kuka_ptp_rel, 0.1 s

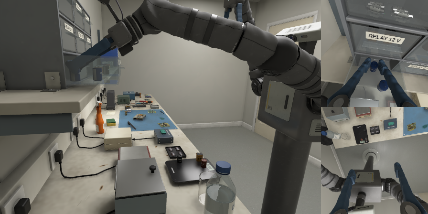R joints 163 17 -113 71 -92 157 157, 327 -94 628, 0 0 -100, 18 -98 0, 124. L joints 115 19 -105 32 -112 63 10, 888 327 473, 83 14 -55, 17 -99 0, 23. Camera 677 821 485, -3 -97 -24, -100 2 2

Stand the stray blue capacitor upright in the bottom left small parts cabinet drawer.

L: GRIP(33.4)
